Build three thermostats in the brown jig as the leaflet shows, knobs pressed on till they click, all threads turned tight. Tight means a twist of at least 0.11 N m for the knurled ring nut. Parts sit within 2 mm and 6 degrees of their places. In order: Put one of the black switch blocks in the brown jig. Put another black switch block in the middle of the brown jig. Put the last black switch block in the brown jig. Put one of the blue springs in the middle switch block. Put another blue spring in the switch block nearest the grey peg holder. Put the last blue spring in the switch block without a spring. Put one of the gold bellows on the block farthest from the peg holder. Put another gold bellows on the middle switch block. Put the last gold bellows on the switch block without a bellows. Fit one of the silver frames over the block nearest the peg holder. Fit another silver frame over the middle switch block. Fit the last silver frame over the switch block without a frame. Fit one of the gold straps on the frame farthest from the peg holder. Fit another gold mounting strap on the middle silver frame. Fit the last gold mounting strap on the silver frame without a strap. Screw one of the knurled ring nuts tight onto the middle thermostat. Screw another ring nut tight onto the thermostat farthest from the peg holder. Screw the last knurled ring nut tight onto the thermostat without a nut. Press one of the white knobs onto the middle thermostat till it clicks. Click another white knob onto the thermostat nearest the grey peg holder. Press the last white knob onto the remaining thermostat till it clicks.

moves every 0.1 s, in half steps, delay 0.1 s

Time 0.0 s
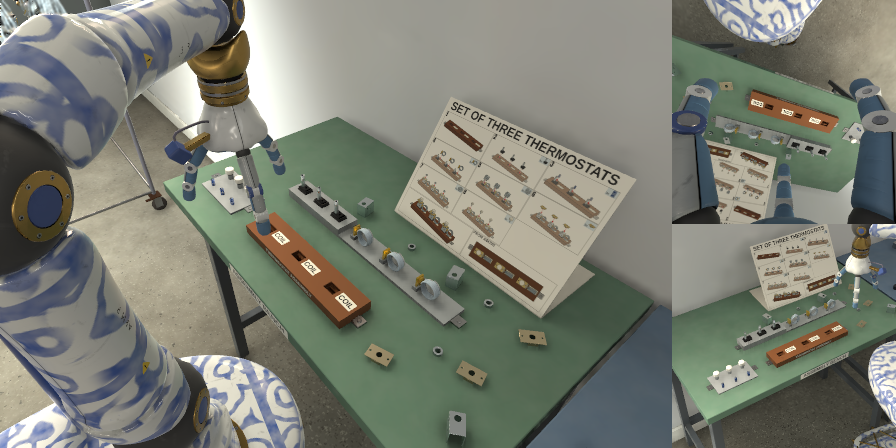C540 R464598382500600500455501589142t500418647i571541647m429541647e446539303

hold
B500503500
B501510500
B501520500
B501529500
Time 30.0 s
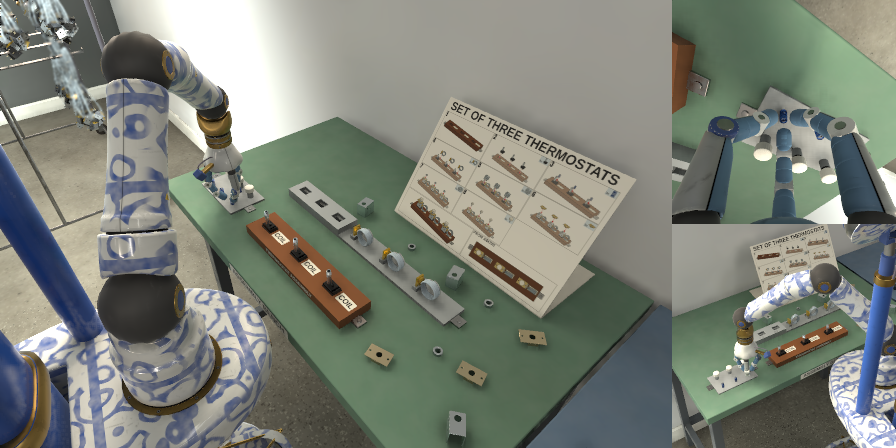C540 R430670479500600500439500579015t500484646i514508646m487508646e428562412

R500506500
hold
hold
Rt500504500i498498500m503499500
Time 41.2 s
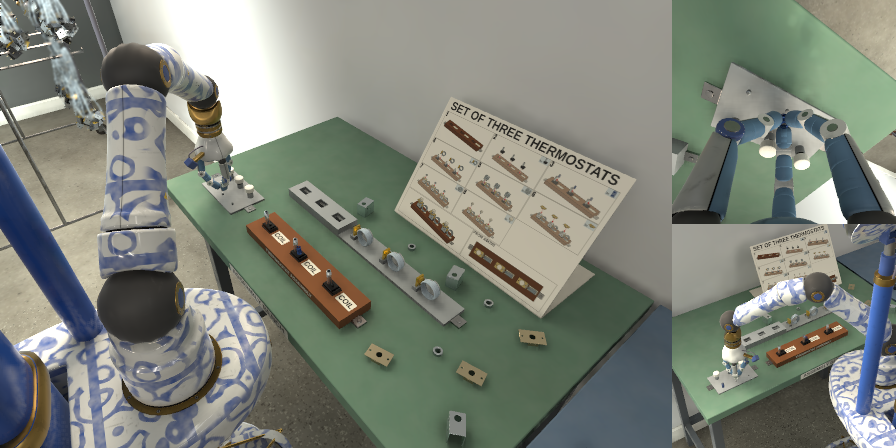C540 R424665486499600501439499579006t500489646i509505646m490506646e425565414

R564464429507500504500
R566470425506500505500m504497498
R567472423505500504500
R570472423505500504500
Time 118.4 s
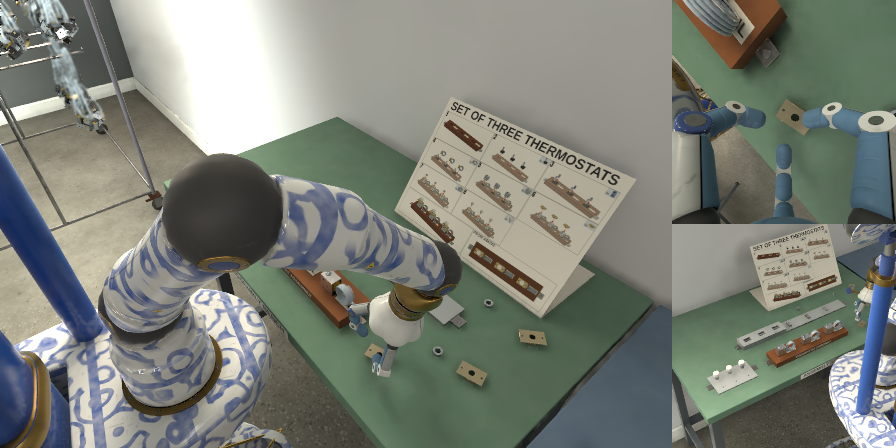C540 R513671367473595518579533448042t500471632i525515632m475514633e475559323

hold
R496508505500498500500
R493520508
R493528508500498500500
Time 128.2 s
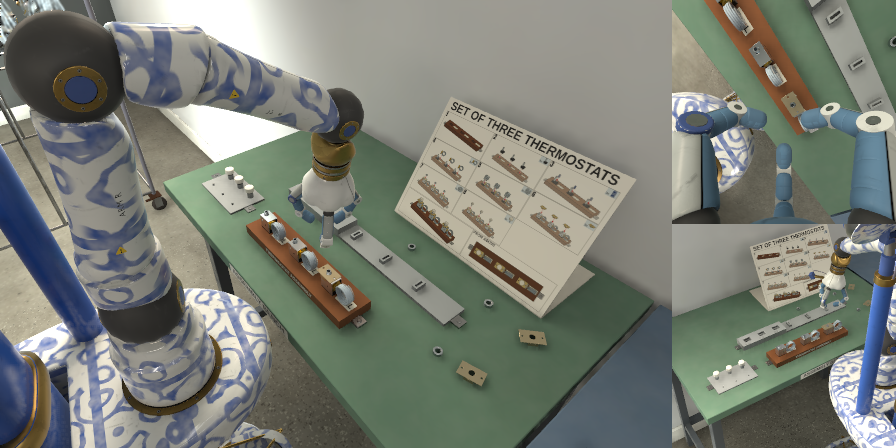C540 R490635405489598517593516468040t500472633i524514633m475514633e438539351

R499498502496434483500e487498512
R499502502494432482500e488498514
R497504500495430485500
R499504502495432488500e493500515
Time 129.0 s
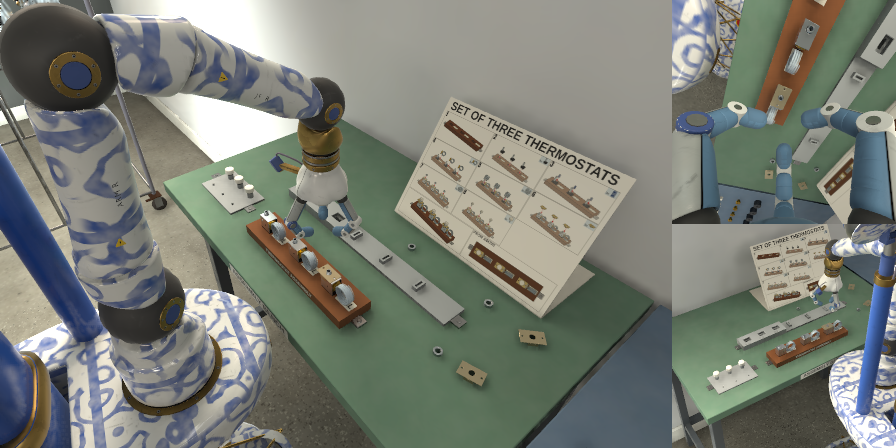C540 R490636405498600504580499560040t500472633i524514633m475514633e435539356

R500506500494458498500
R500504500497466497500
R500504500498476499500
R499502502498486499500
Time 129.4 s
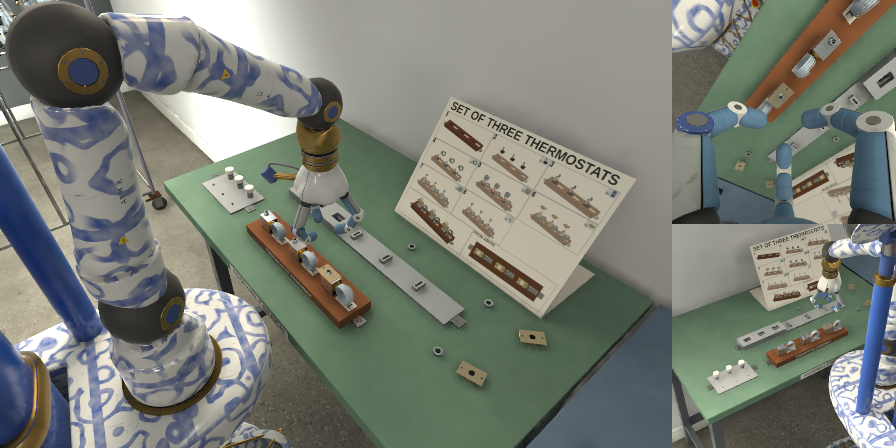C540 R490637405499600501561500579040t500472633i524514633m475514633e436539358

hold
hold
hold
R516508485500496503500t500499500i501501500
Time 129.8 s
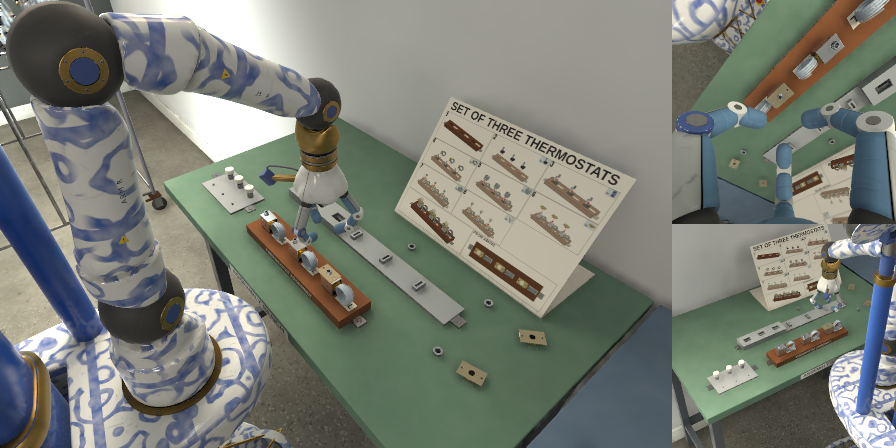C540 R490637406500600500559500580040t500472633i524514633m475514633e436539358

R533516471502492504500
R552526458505488507500
R566532449508484507500
R575538441508482507500
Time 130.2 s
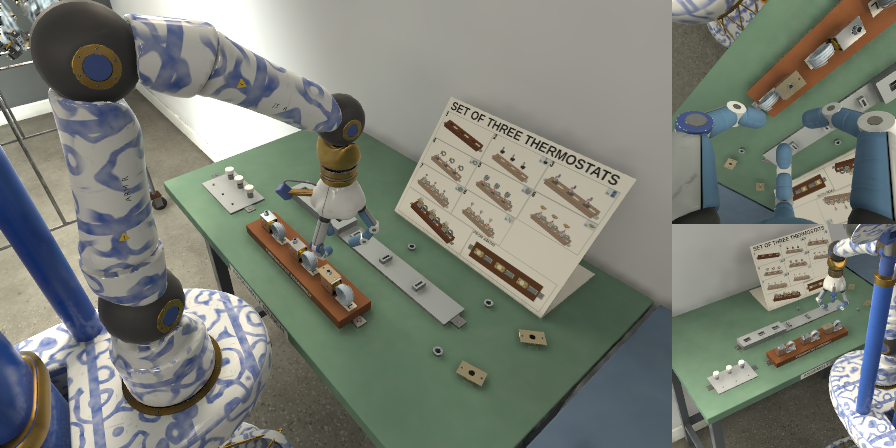C540 R500642397495600504552500585042t500471633i525515633m475514633e441540364

R575538438508482507500
R574538440508480507500
R574538440508480507500
R574538440508482507500
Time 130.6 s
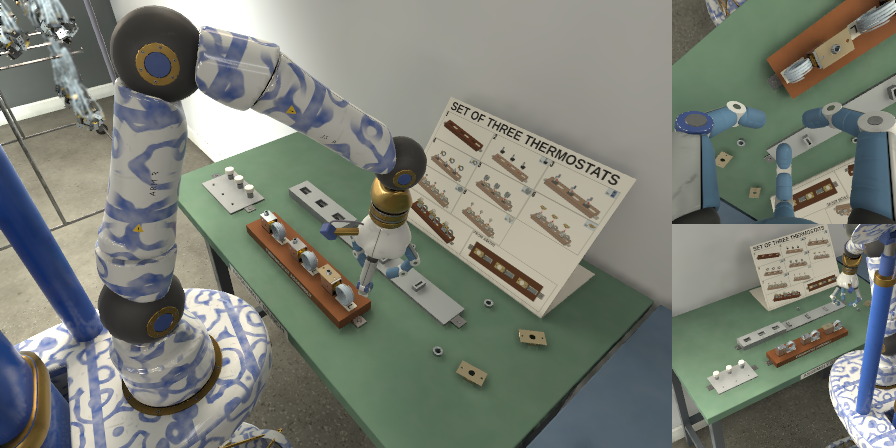C540 R517651385487599509540497592042t500471633i525515633m475514633e457546373

R574540440509482505500
R574540440509480505500
R571538440509480505500e588554497
R571538440509482505500
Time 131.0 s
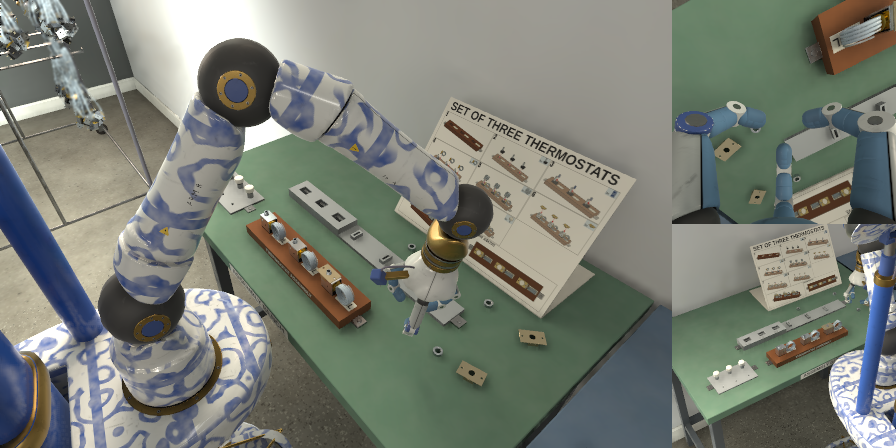C540 R533659372480597513526492596042t500471633i525515633m475514633e477556374

R571538443510482504500
R571540443510482504500
R564538447510484504500
R547534461509490502500
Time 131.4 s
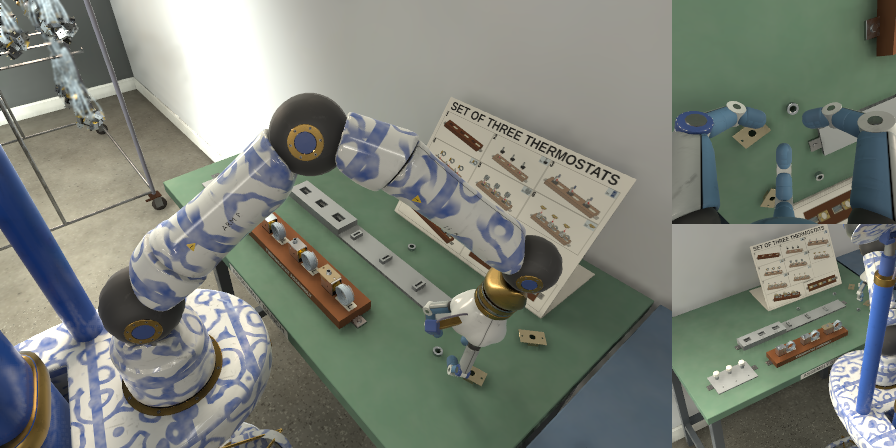C540 R548667360474595517514486598042t500471633i525515633m475514633e495571366

R528526477504494501500
R512514492
hold
hold
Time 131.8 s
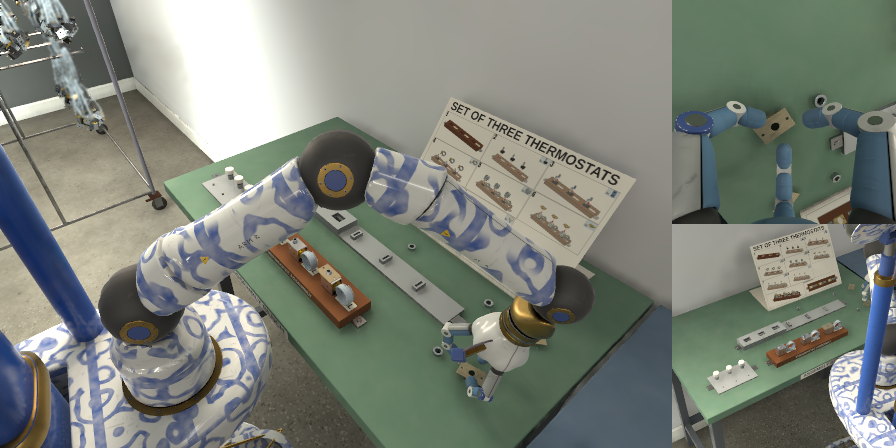C540 R552671357473594519512484598042t500471633i525515633m475514633e499576364

R500498500
hold
hold
R500510506
R499520510500502500500
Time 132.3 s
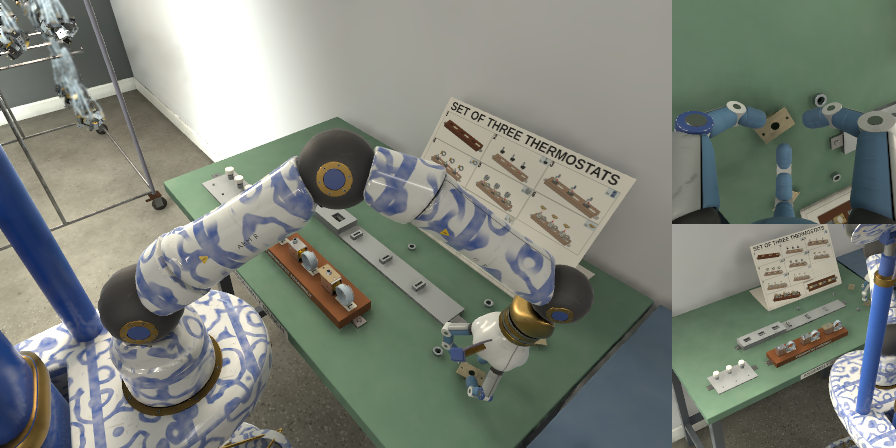C540 R552671358473595518512484598042t500471633i525515633m475514633e499576364

R499522510
R498520506
R499518502
R499514502
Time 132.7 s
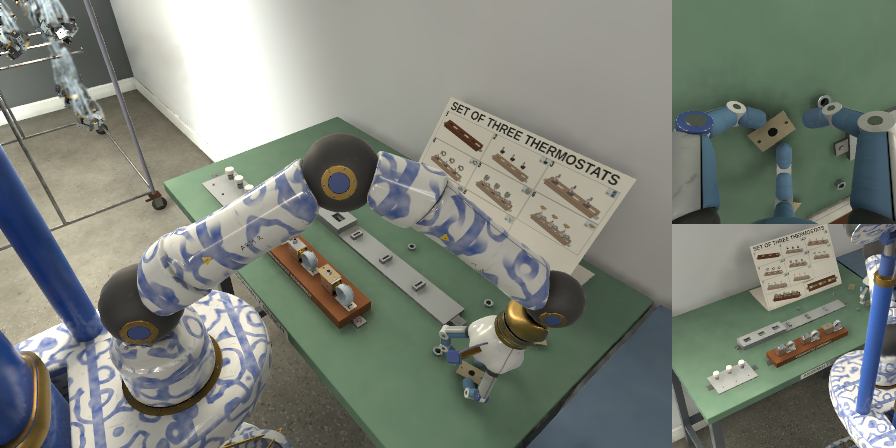C540 R552676359473595519513484598042t500471633i525515633m475514633e500578364

R500508500
hold
Rt500503500i497498499m502499500
Rt500505500i495497499m504497500
Ri496497500
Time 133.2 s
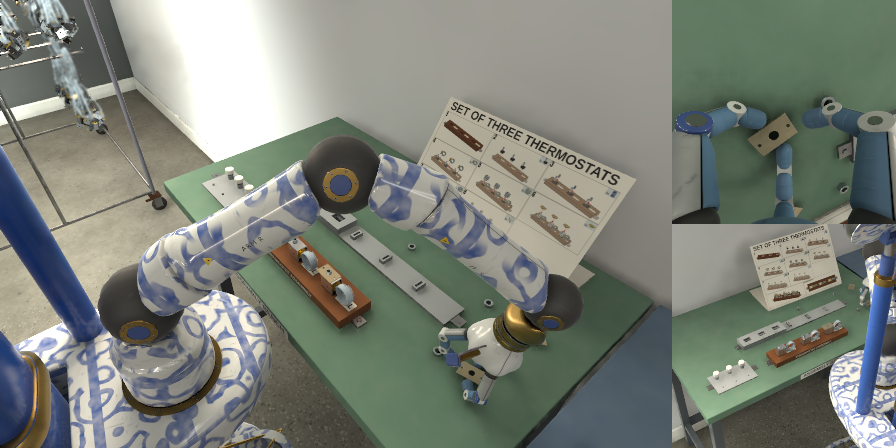C540 R552677359473595519513484598039t500473632i524514633m477514632e500579364

Rt500503500i496498500m504498500
Rt500498500i499500500m500499500
Rt500500499i498499498m503498498
Rt500501499i497498498m503497498
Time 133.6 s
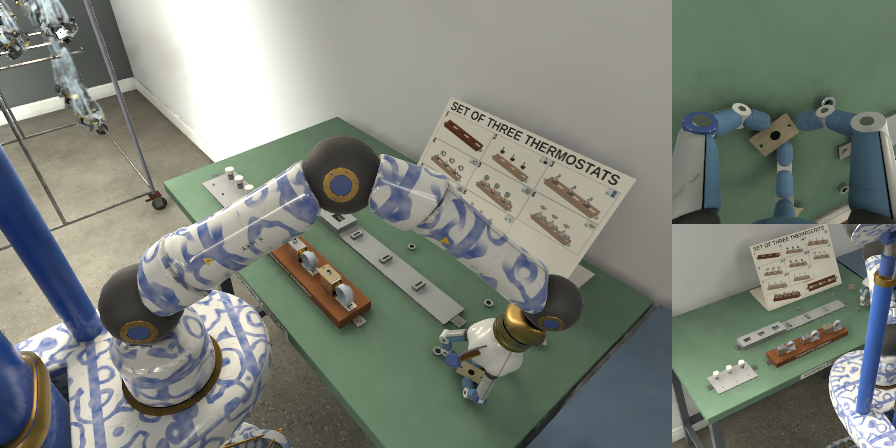C540 R552677359473595519512484598032t500475632i520512632m479513632e500579364

Rt500503499i496498498m504497498
Ri498499499m503497499
Rt500502500i500500501m501498500
hold
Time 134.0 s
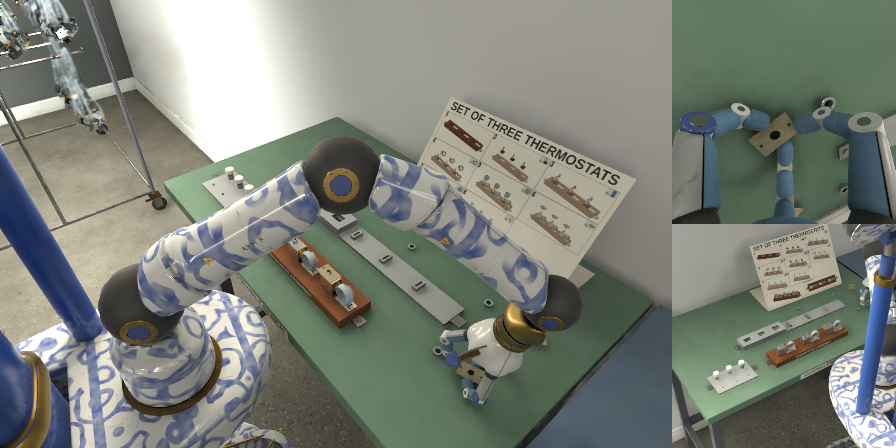C540 R552677359473595519513484598029t500475632i517510630m481513632e500579364

R500498500m501497499
R500490500
R499480502
R492468506e485480511
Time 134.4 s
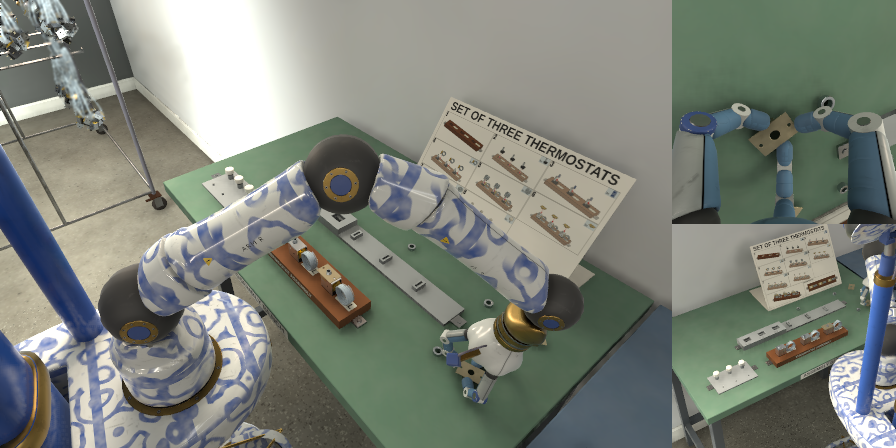C540 R552676359473595519513484598030t500475632i517510632m480512632e500577364

R483462517500502500500
R461460535500506500500
R439462555500508500500
R425470568500510500500
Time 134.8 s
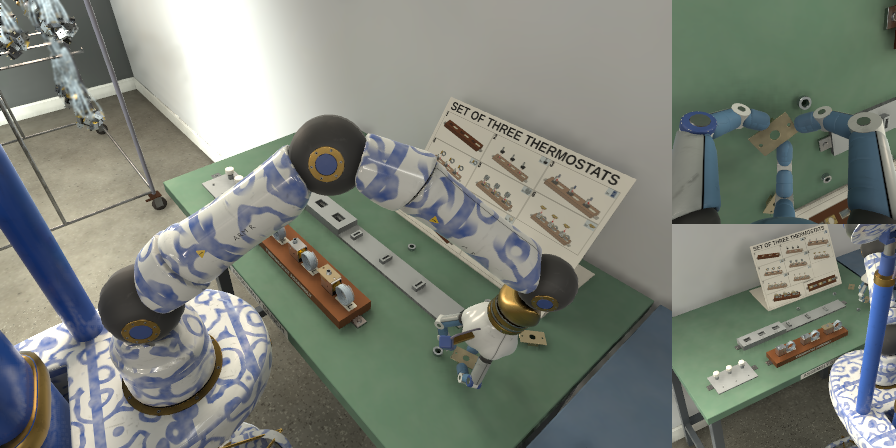C540 R545668365474595520515484598030t500475632i517510632m480512632e491567369

R423480571499510502500
R423484571499510502500t500502499m502497499
R421484572500510503500t500504499i498499499m503496498e434456525
R423484571500510503500i498498499m504495498
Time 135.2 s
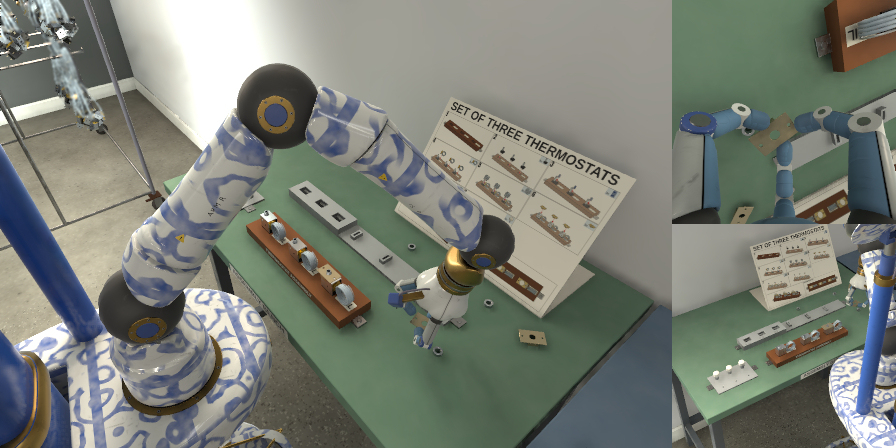C540 R528664380476595521523485596030t500475632i517510632m480512632e477556374

R423486571499510502500t500505498i497498498
R421484572500510500500t500504498i499499499
R421484572502510501500
R423486571502510501500
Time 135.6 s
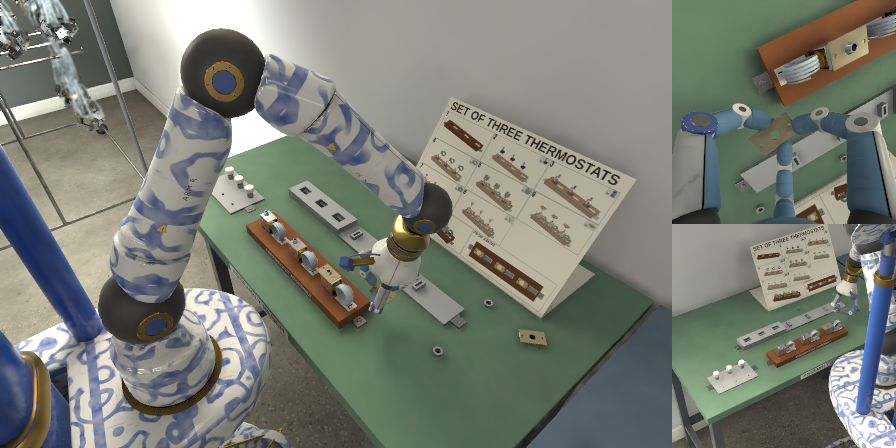C540 R511660395478595522530485594028t500476633i515509630m480512633e462548375

R423486571500510503500
R421484572500510503500
R423484571502508501500m504494497
R423486571502510501500
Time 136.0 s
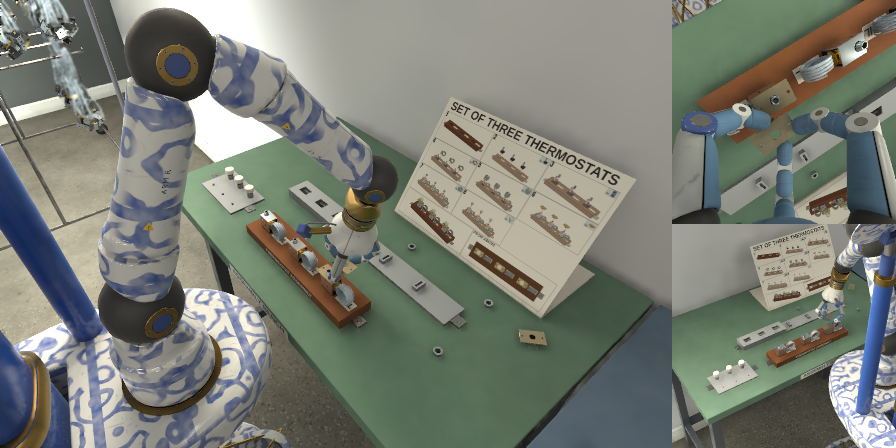C540 R494658411479595524537485592028t500476633i515509630m480512633e450544373

R423486571502510501500
R424490569502510501500
R428496565502508501500
R451510545502506501500
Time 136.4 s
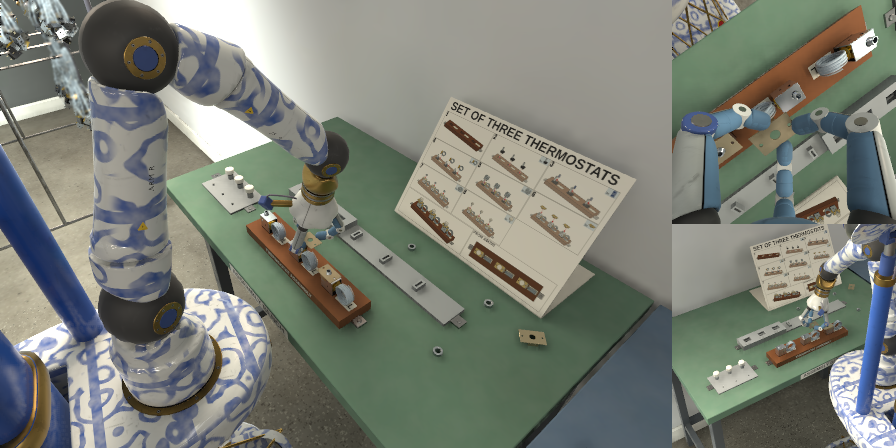C540 R477655425481595525544485589028t500476633i515509630m480512633e443542371

R476522522
R493518508t500503499i501501501m503495498
Rm502496498
hold
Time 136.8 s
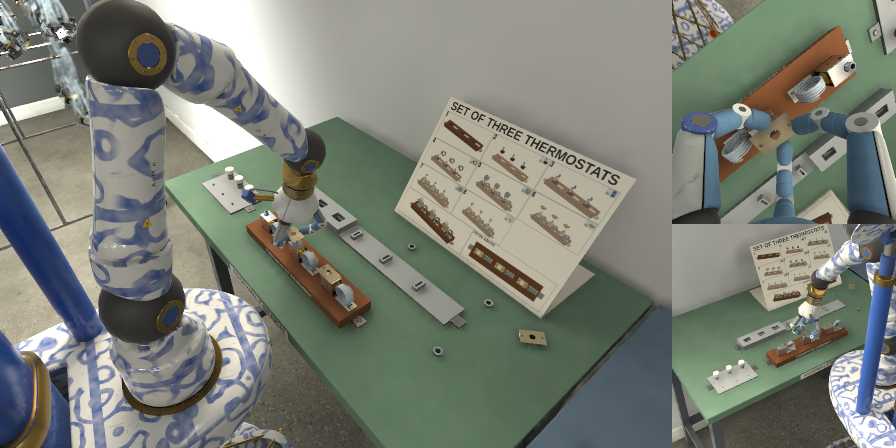C540 R472659430481595526545485588028t500476633i516509630m480512633e443542374

hold
hold
R501504498501494498500
R503508500503490497500
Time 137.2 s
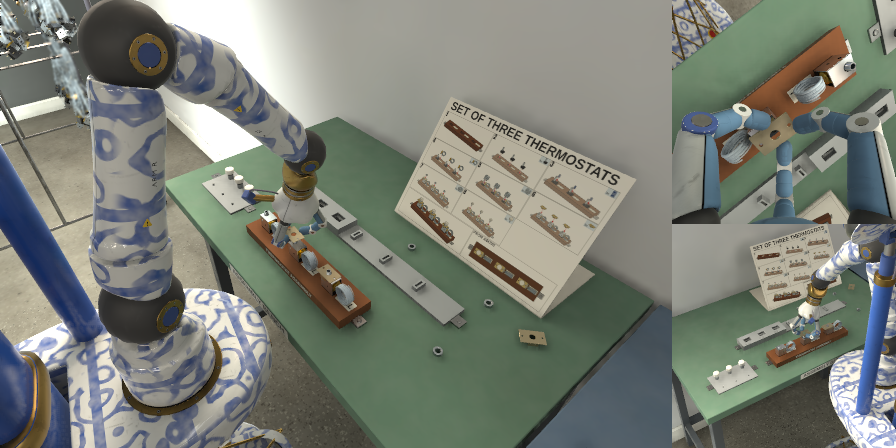C540 R472659430481595526545485588028t500476633i516509631m480512633e443542374

R503512500503492497500
R500516500
R500510500501498498500
hold
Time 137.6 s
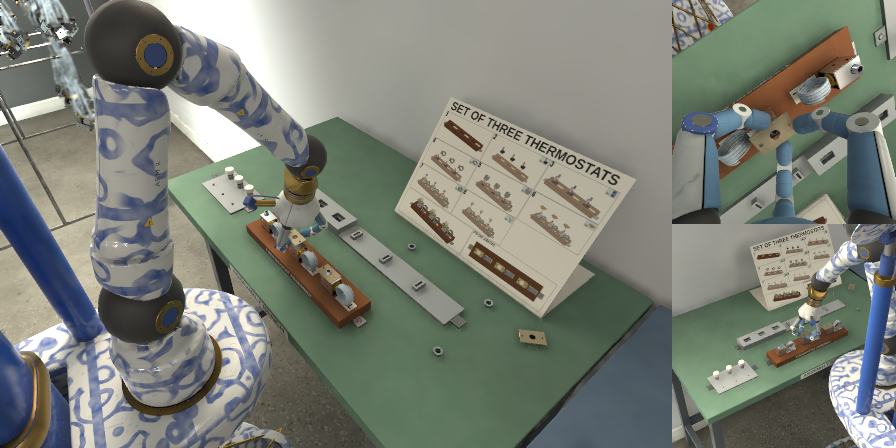C540 R472662430481594527540483590028t500476633i516509631m480512633e445543375

hold
hold
hold
R500502500502500501500
R500502500502498501500
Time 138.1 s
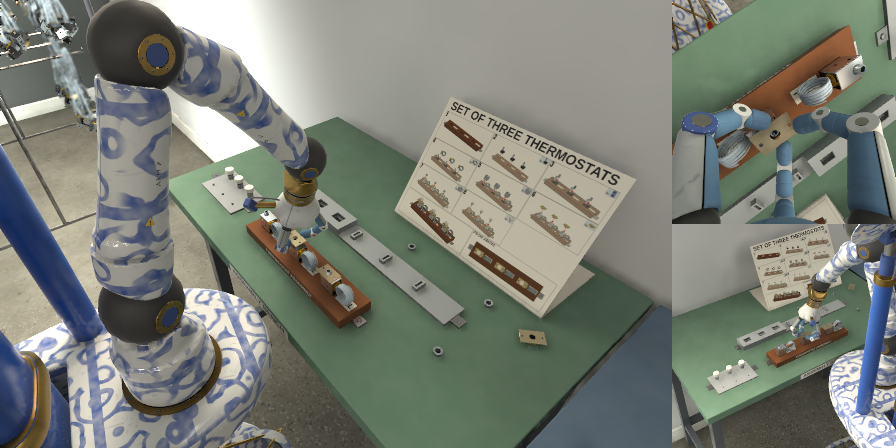C540 R472662430481594527540482590028t500476633i516509631m480512633e445543375

R500502500
R500502500
R500504500
R500506500
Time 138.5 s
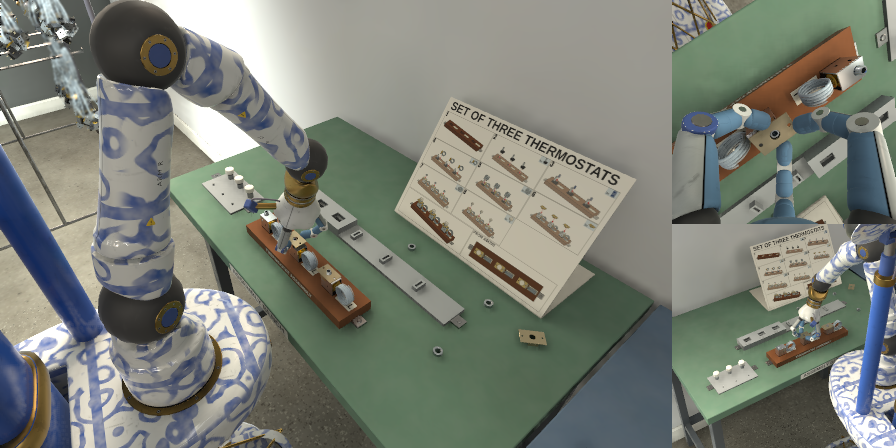C540 R472662430480594527539482590028t500476633i516509631m480512633e445543376

hold
hold
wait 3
R500506500
R500510500t500502499m502497499
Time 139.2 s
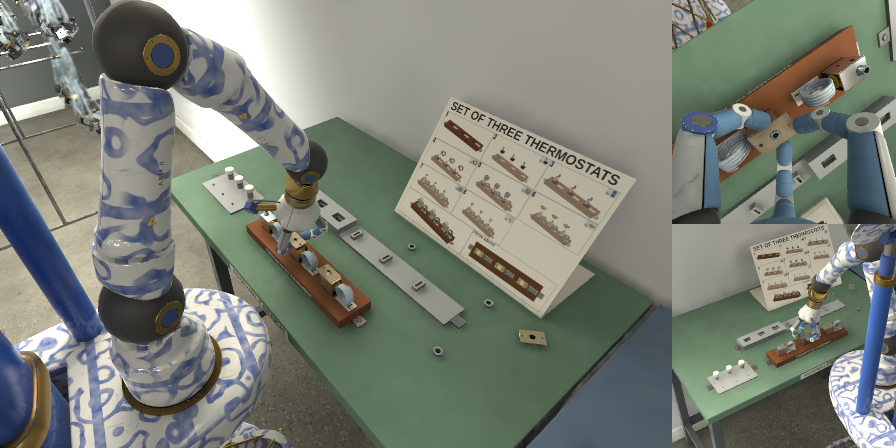C540 R472663430480594528539482590028t500476633i516510631m480512633e446544377

R500508500t500501500m501499500
Rt500499500m499500500
Rt500498500i501501500m498501500
Rt500497500i502501500m498501500
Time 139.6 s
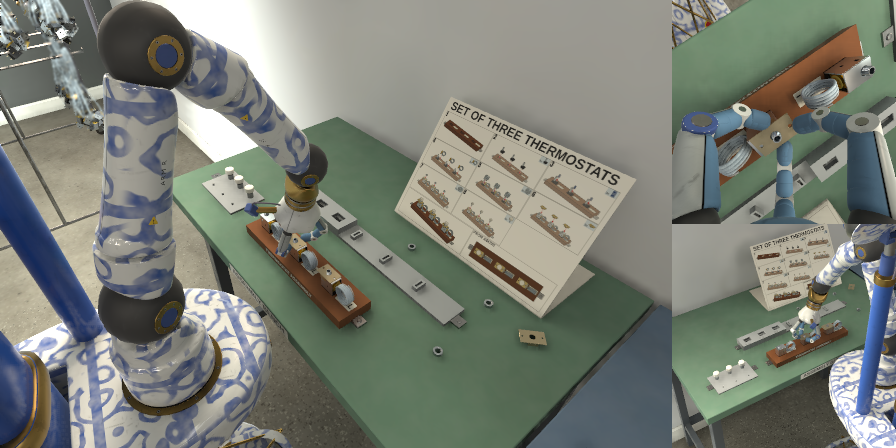C540 R472664430480594527539482590030t500475633i516510631m479513633e446544377

Rt500497500i503502500m497501500
Rt500497500i506503501m497501500
Ri506503501
hold
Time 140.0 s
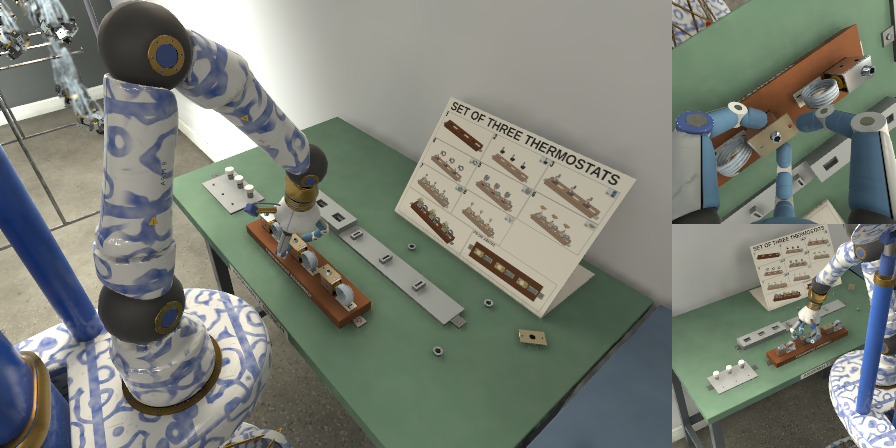C540 R472665430480594527539482590038t500471633i521513632m476514633e446544377

Rt500501500
Rt500501500i501501501
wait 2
R501478498500502500500t500499500i501501500
R510456495499506502500
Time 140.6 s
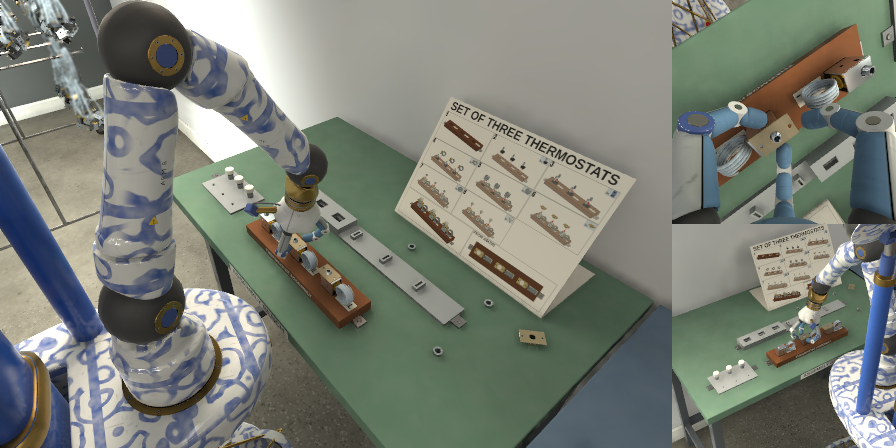C540 R472664430480594527539482590040t500472633i524514633m475514633e445543376

R537454479493522502500i501500500
R569468467487538502500i501500500
R588486457485550503500
R594502452483556501500e520510523
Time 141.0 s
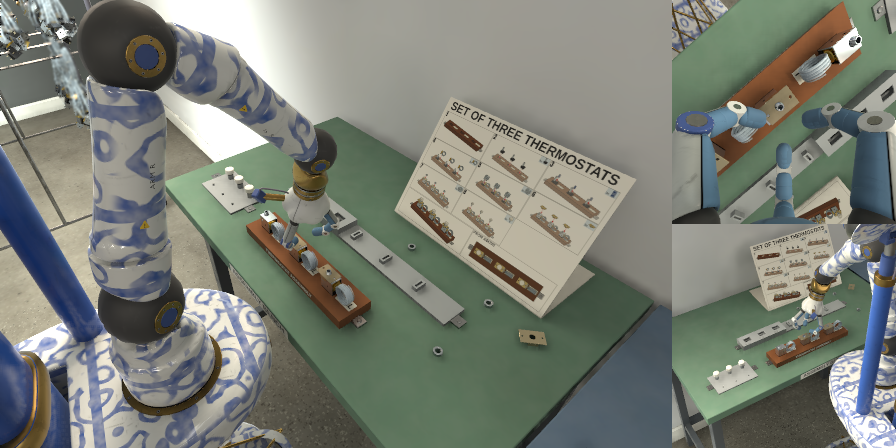C540 R483656425485596525557488581041t500471633i525514633m475514633e445542373

R594510452484556500500e523514531
R594512452487556499500
R597514449487558499500
R596514451489558498500
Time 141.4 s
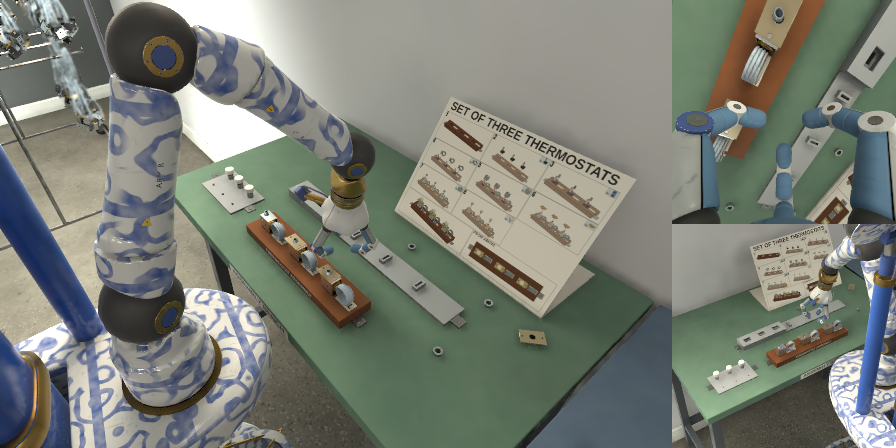C540 R504658415493598520586496551042t500471633i525515633m475514633e452546379

R593512454490556494500
R597512452490558494500
R597512452492558493500
R597514452495558493500
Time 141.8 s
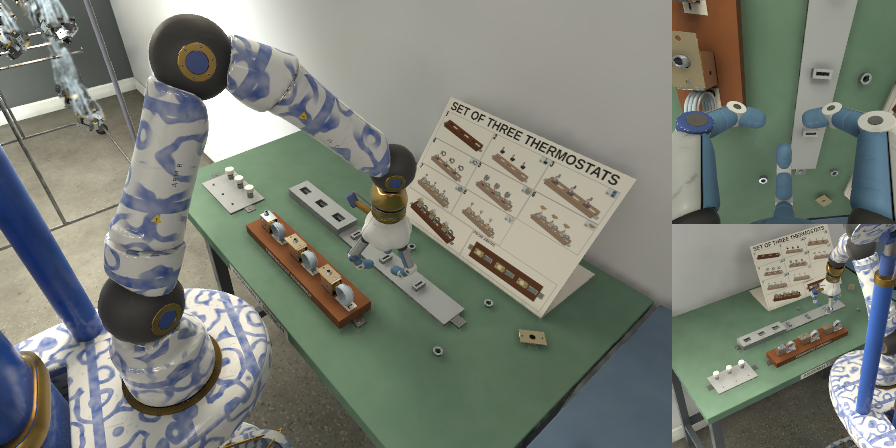C540 R525660404502599513599496510042t500471633i525515633m475514633e461552386

R596512451497558492500
R594512452497558492500
R594514452498558490500e547546528
R594514452499556489500e547548525
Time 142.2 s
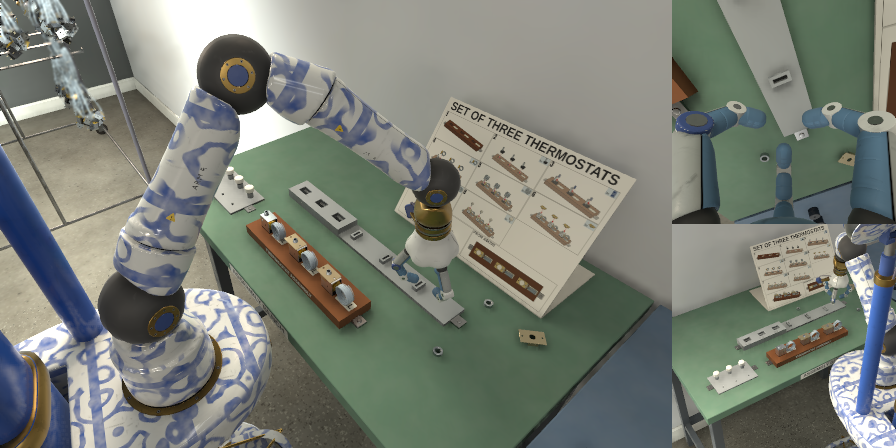C540 R546663394511599507594492467042t500471633i525515633m475514633e472561391

R594512452501556487500e550550519
R596512454502556486500
R595514455505556485500
R594514452506556484500
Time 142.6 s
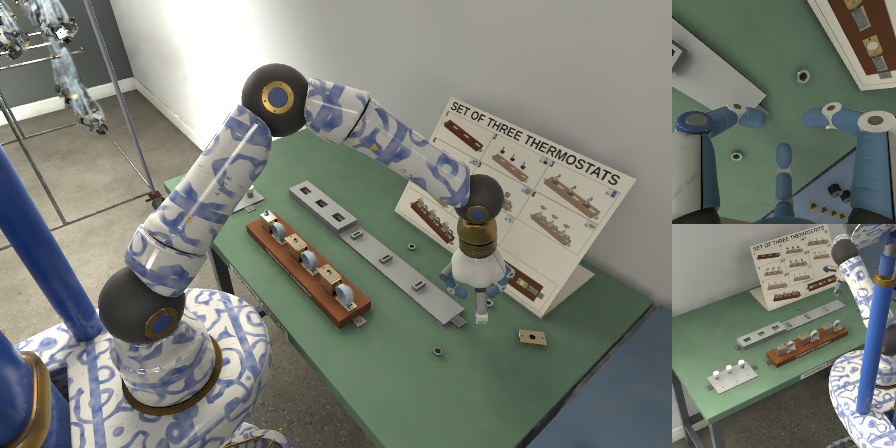C540 R567665384521598501571485431042t500471633i525515633m475514633e483572394

R593516454506556484500
R586516458507550485500
R564518469506538487500
R541518480504524490500
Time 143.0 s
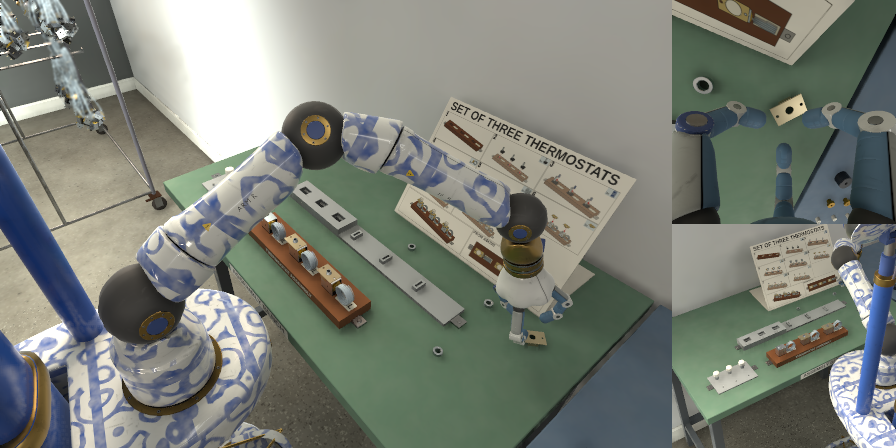C540 R587669374529596495537484409042t500471633i525515633m475514633e494585392

R518512492502510494500
hold
R500500500
hold
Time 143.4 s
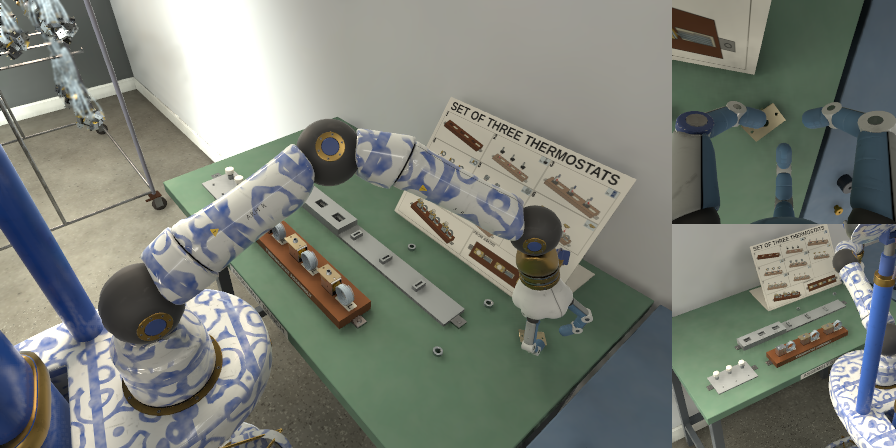C540 R590671372532595494530484406042t500471633i525515633m475514633e496587391

R500502503
R498510506500498500500
R496518510500496500500
R498520509
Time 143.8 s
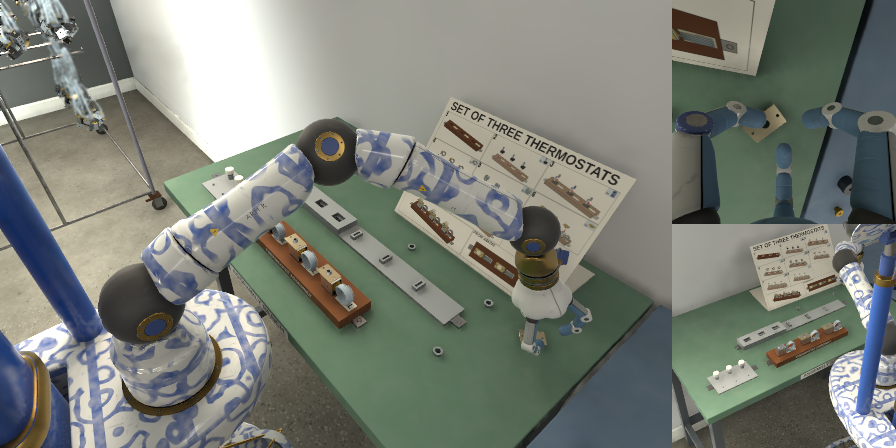C540 R590672373532595494531484406042t500471633i525515633m475514633e496587392

R499520504500498500500
R500518503
R500514500
R500508500
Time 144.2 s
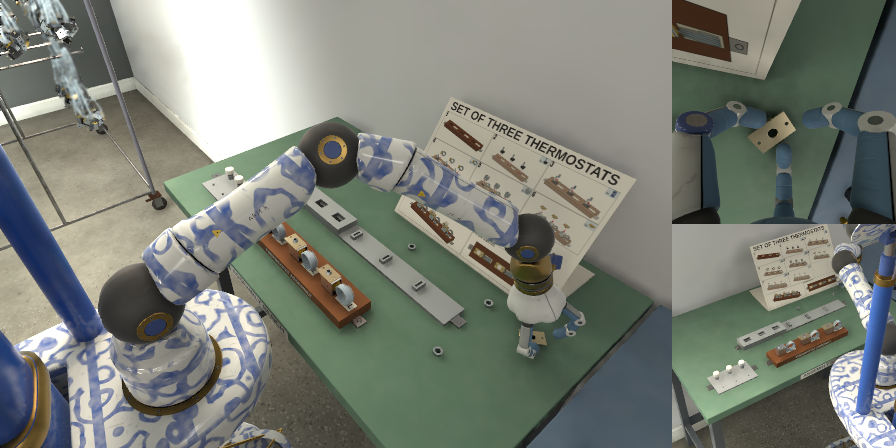C540 R590676375532595495532484407042t500471633i525515633m475514633e496589392

hold
Rt500503500i497498500m503498500
Rt500505500i496497500m504497500
Rt500505500i496497500m504497500
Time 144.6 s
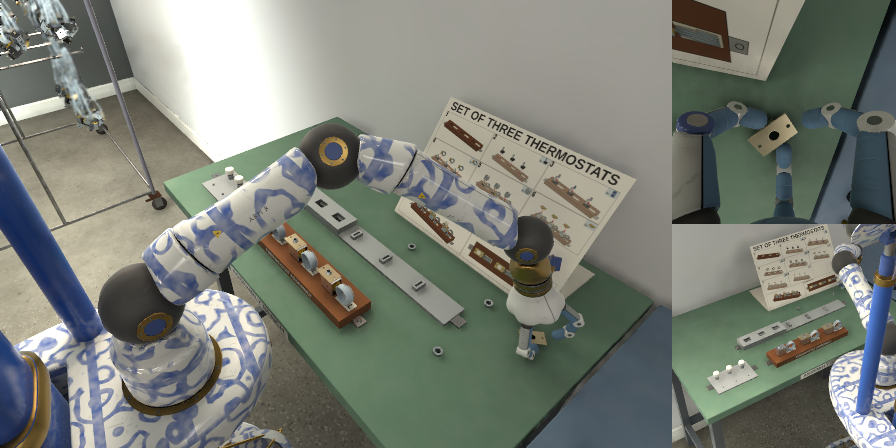C540 R590677375532595495532484407036t500474632i523513633m478513633e496589392

Ri496498500m503498500
Rt500499500i498499499m502499499
Rt500501498i496498497m504497497
hold
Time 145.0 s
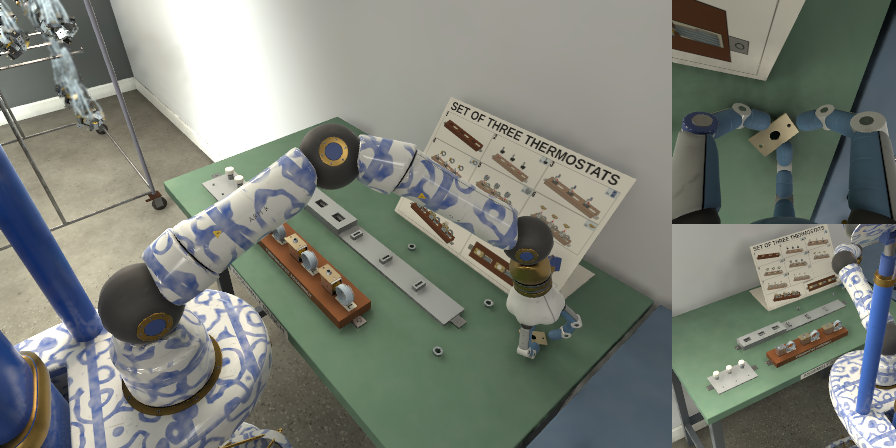C540 R590677374532595495532484407031t500475632i519511632m480512632e496589392

Rt500503499i497498499m504496498
Rt500502500i500500501m502497500
hold
hold
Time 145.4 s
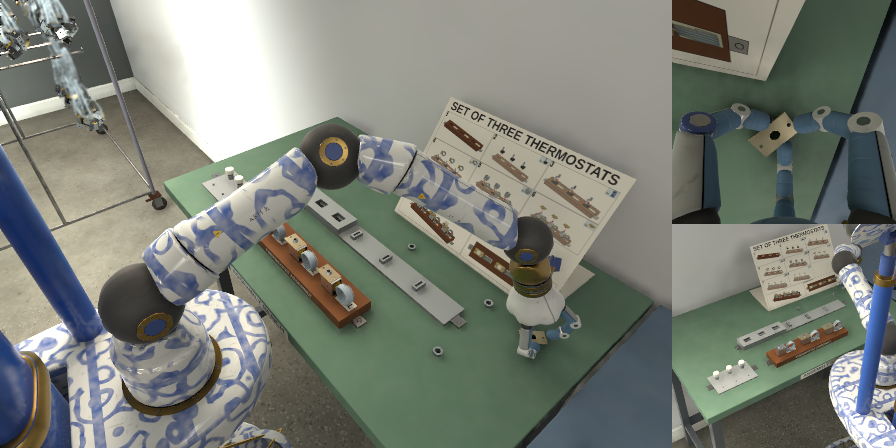C540 R590677374532595495532484407029t500475632i517510631m480513633e496589392

R500490500
R499480502m502497498
R490468505499496502500
R478460513497488503500
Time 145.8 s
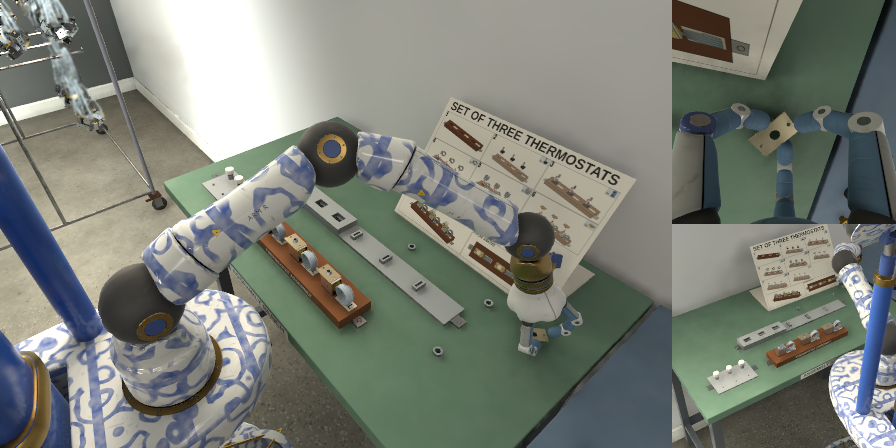C540 R589673375532595495533484407029t500475632i518510631m481512633e495587392

R454460529495476506500e463458518
R429466542495466509500e448446524
R414476550494460510500
R409486553494456513500
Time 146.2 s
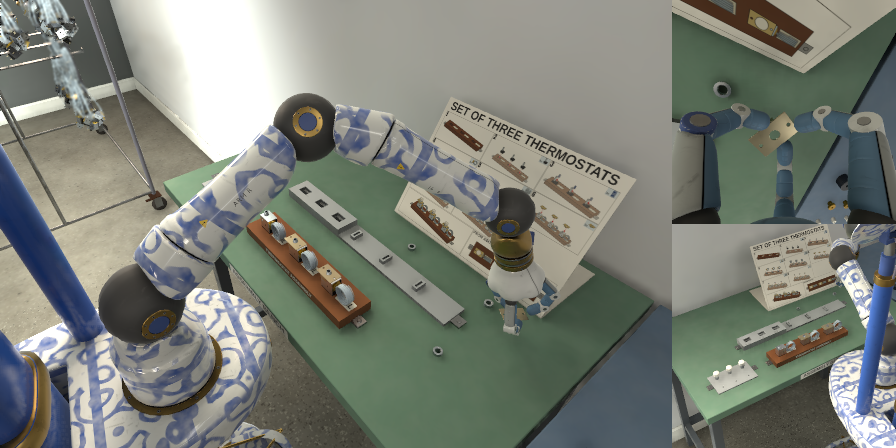C540 R575666383528596498554483418030t500475632i518510631m481512632e485576396

R408492558494454513500t500503499i499500500m502496499
R409492556495454512500t500504498i498499499m503495498
R407492555495456512500t500505498m504494498
R407492555498456511500i498499499
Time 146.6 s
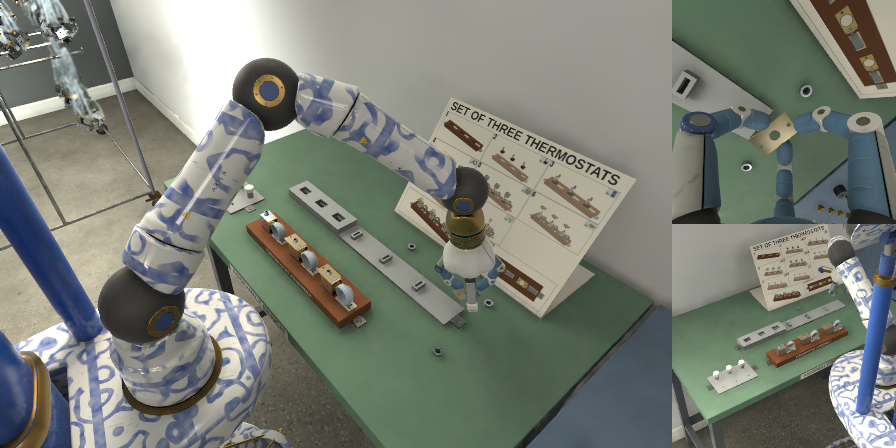C540 R555665395520598503580485442028t500476632i516509631m480512633e472565397

R409492556498454511500
R409490556499454510500m504494497
R408492558499454510500
R407492555501454508500
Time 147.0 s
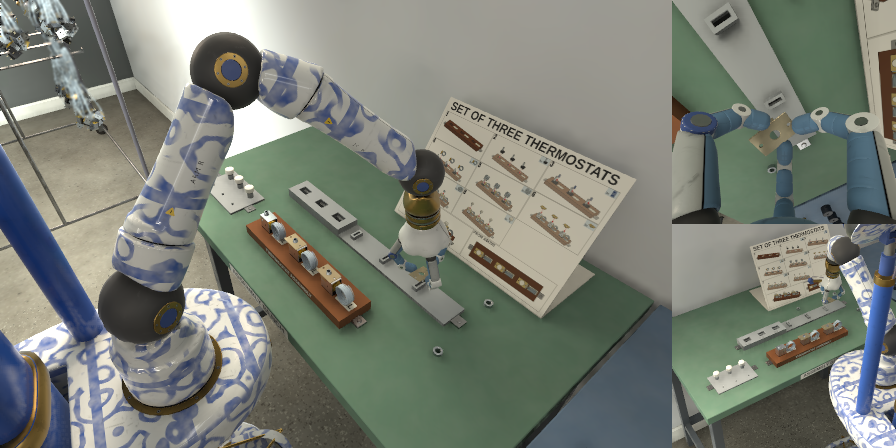C540 R535663407512599507596490473028t500476633i515509630m480512633e461556394

R407492555502454510500t500504498
R407492555503454508500i501500500m503495497e458476485
R409492556505454507500t500503499
R408492558505454507500i501501501m503495498
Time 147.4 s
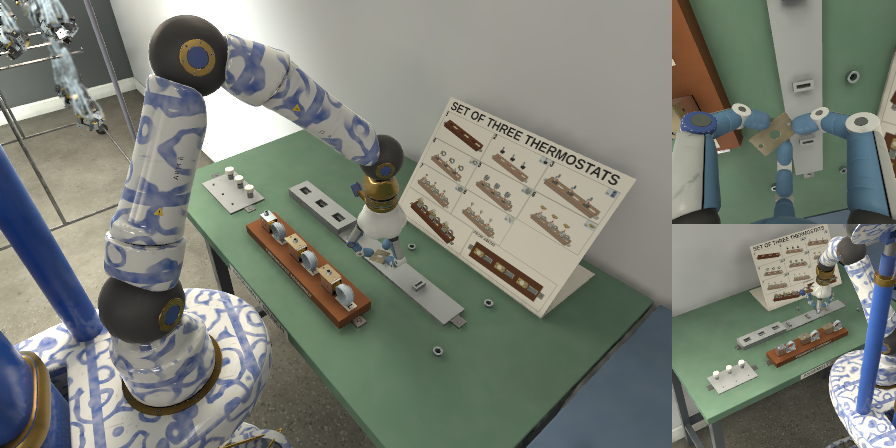C540 R514661418504599512600495507028t500476633i516509630m480512633e451550390

R409492556505454507500
R410492555506454505500
R409492556509454505500
R407492555509454505500
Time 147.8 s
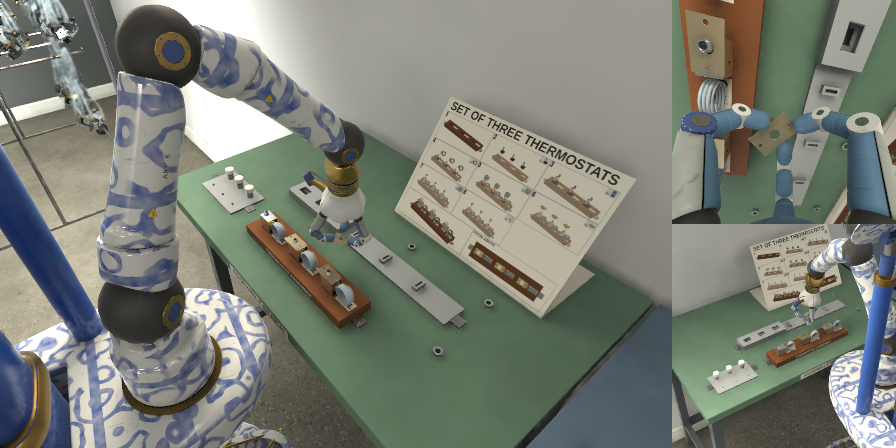C540 R494660430496599517591497541028t500475633i516510631m480512633e445546385

R410492555510456504500
R410492555510456504500i501500500m502496498
R409492553511456502500
R407492555511454502500
